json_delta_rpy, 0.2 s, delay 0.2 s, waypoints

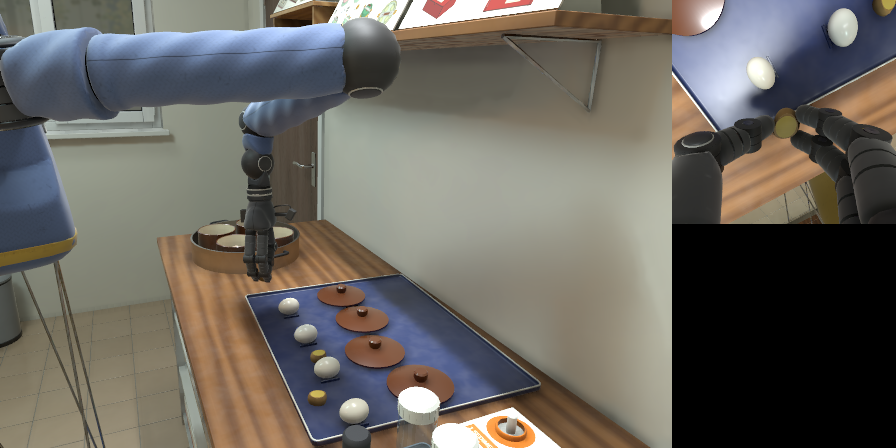R 550 -234 130, -3 -10 -99, -79 -60 8, 19, tips 0 -21 176, 15 22 178, -15 18 177. Base. Camera -81 -1188 599, 64 71 -29, 74 -67 2

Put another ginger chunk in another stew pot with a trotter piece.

{"arm": {"position": {"x": 29.1, "y": 95.3, "z": 0.4}, "rotation": {"roll": -1.1, "pitch": 0.1, "yaw": -4.5}, "grip": 0.03, "thumb": {"thumb_x": 0.0, "thumb_y": 7.1, "thumb_z": -2.6}, "index": {"index_x": 0.0, "index_y": -7.3, "index_z": -2.1}, "middle": {"middle_x": 0.0, "middle_y": -5.6, "middle_z": -1.9}}, "base": {"forward": 0.1, "left": 0.1, "turn_left": 0.1}}
